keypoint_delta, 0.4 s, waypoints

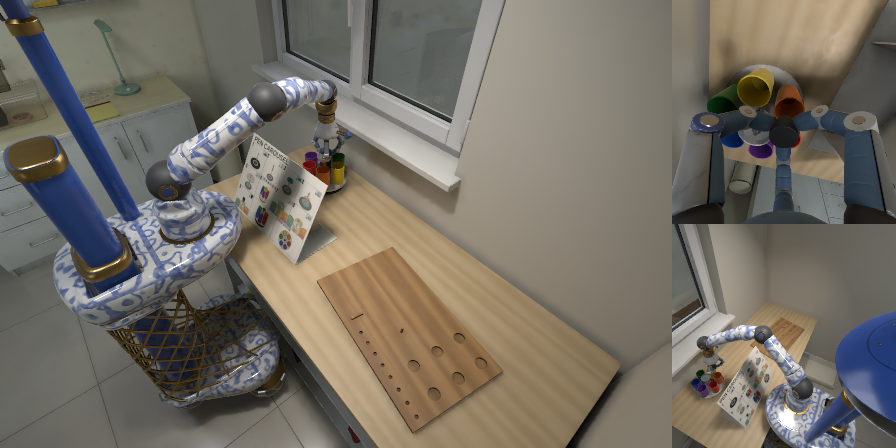R -31 751 1132, 1 100 0, -89 1 -46, 24, tips 0 -21 132, 18 9 131, -16 9 131. Base. Camera 1675, 0 70 71, 100 0 0

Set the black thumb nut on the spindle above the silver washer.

R471496560481500503519500500t500510495i485492491m514492491 B500500500
